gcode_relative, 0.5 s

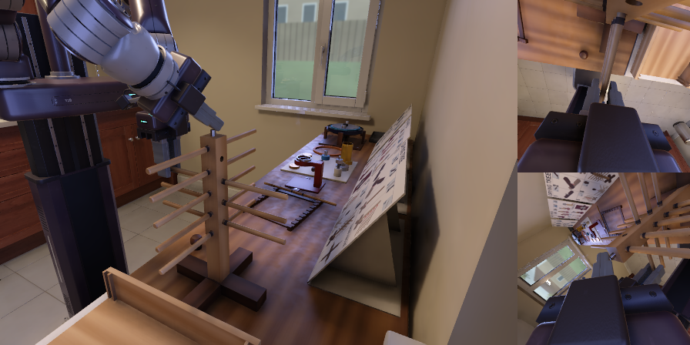R 595 -77 370, 4 81 -59, -28 -56 -78, 0. L 472 -80 256, 0 0 -100, 6 -100 0, 19. Base. Camera 921 -453 469, -49 79 -37, 85 53 2

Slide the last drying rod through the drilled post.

T1 G91 G1 X0.0 Y0.0 Z0.0 A0.0 B0.0 C0.0 S0.3
T2 G91 G1 X-1.2 Y6.0 Z21.2 A0.0 B0.0 C0.0 S15.7
